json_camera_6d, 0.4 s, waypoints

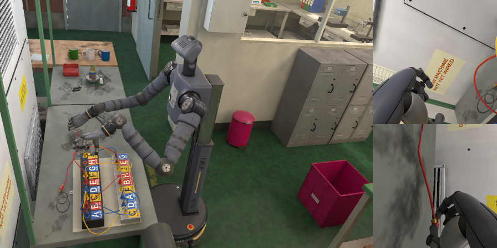R -726 29 1941, -79 40 46, -33 37 -87, 2, tips 18 34 107, 18 57 108, 7 44 63, -10 41 56, -22 41 51. L -478 140 1442, -32 95 2, 88 29 38, 35, tips 15 -12 111, 15 -81 112, 7 -44 74, -10 -40 66, -21 -39 59. Base. Camera 1237, 14 -82 -55
{"right": {"position": [-0.726, 0.029, 1.941], "rotation": [0.519, 0.840, 0.158, -0.326, 0.365, -0.872], "gripper": 0.002, "thumb": [0.018, 0.034, 0.107], "index": [0.018, 0.057, 0.108], "middle": [0.007, 0.044, 0.063], "ring": [-0.010, 0.041, 0.056], "little": [-0.022, 0.041, 0.051]}, "left": {"position": [-0.478, 0.140, 1.442], "rotation": [-0.355, -0.137, 0.925, 0.878, 0.292, 0.380], "gripper": 0.035, "thumb": [0.015, -0.012, 0.111], "index": [0.015, -0.081, 0.112], "middle": [0.007, -0.044, 0.074], "ring": [-0.010, -0.040, 0.066], "little": [-0.021, -0.039, 0.059]}, "base": [0.000, 0.000, 0.000]}

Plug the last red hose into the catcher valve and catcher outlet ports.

{"right": {"position": [-0.712, -0.032, 1.900], "rotation": [0.597, 0.800, -0.060, -0.496, 0.310, -0.811], "gripper": 0.000, "thumb": [0.018, 0.045, 0.101], "index": [0.020, 0.046, 0.102], "middle": [0.007, 0.045, 0.063], "ring": [-0.010, 0.043, 0.056], "little": [-0.021, 0.041, 0.051]}, "left": {"position": [-0.478, 0.140, 1.442], "rotation": [-0.354, -0.137, 0.925, 0.879, 0.290, 0.379], "gripper": 0.035, "thumb": [0.015, -0.012, 0.111], "index": [0.015, -0.081, 0.112], "middle": [0.007, -0.044, 0.075], "ring": [-0.010, -0.040, 0.066], "little": [-0.021, -0.039, 0.060]}, "base": [0.000, 0.000, 0.000]}
